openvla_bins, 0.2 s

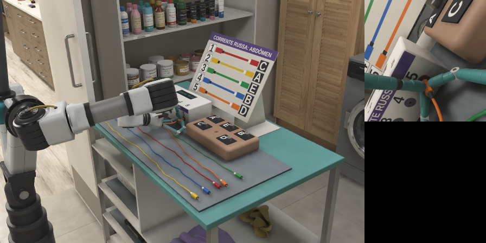R 15 -10 1806, 78 1 63, -22 94 26, 6, tips 0 -6 161, 11 6 166, -10 5 167. Base. Camera 832, -4 -90 -44

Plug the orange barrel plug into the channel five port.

130 127 129 128 128 128 13 128 128 128 128 128 128 128 128 128 128 128 128
